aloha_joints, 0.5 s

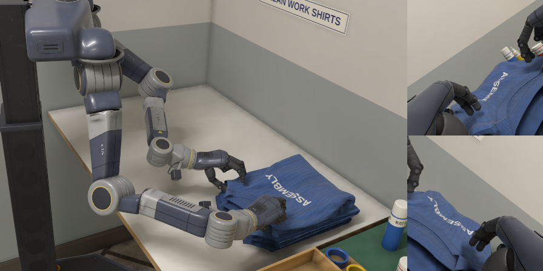R joints 82 31 -41 65 96 -71 -86, 495 -457 890, 57 27 -77, 70 33 63, 39, tips 15 22 124, 24 75 125, 6 75 125, -10 41 64, -22 39 58. L joints -34 57 -91 58 -18 -79 106, 456 -271 892, 61 -16 -77, -75 19 -63, 43, tips 15 -18 124, 23 -76 125, 6 -76 125, -10 -41 63, -22 -40 57. Torso joints 607. Base. Camera -52 -1373 1692, 30 83 -47, 95 -31 7
[-0.598, 0.992, -1.592, 1.010, -0.309, -1.375, 1.851, 0.44, 0.015, -0.018, 0.124, 0.023, -0.076, 0.125, 0.006, -0.076, 0.125, -0.010, -0.041, 0.063, -0.022, -0.040, 0.057, 1.435, 0.548, -0.722, 1.134, 1.672, -1.246, -1.500, 0.40, 0.015, 0.022, 0.124, 0.024, 0.075, 0.125, 0.006, 0.075, 0.125, -0.010, 0.041, 0.064, -0.022, 0.039, 0.058, 0.607, 0.000, 0.000, 0.000]

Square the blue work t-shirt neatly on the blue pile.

[-0.608, 0.990, -1.611, 0.990, -0.361, -1.390, 1.888, 0.42, 0.015, -0.019, 0.124, 0.024, -0.075, 0.125, 0.006, -0.074, 0.125, -0.010, -0.040, 0.066, -0.021, -0.040, 0.059, 1.423, 0.536, -0.696, 1.112, 1.725, -1.257, -1.540, 0.47, 0.015, 0.014, 0.124, 0.024, 0.074, 0.125, 0.006, 0.075, 0.125, -0.010, 0.041, 0.065, -0.021, 0.039, 0.059, 0.607, 0.000, 0.000, 0.000]
